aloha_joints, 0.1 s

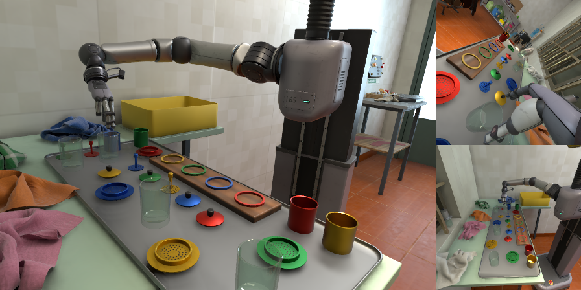R joints 132 81 39 70 -44 -80 -87, 431 -438 124, 0 1 -100, 38 92 0, 74, tips 13 -4 105, 19 80 107, 5 85 105, -8 34 55. Torso joints 752. Base. Camera 910 288 327, -78 -55 -30, -59 81 6
[2.304, 1.415, 0.685, 1.224, -0.765, -1.394, -1.522, 0.92, 0.013, -0.004, 0.105, 0.019, 0.080, 0.107, 0.005, 0.085, 0.105, -0.008, 0.034, 0.055, 0.752, 0.000, 0.000, 0.000]

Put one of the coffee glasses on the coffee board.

[2.257, 1.403, 0.668, 1.217, -0.732, -1.360, -1.573, 0.96, 0.013, -0.007, 0.105, 0.020, 0.085, 0.105, 0.005, 0.086, 0.105, -0.009, 0.034, 0.055, 0.752, 0.000, 0.000, 0.000]
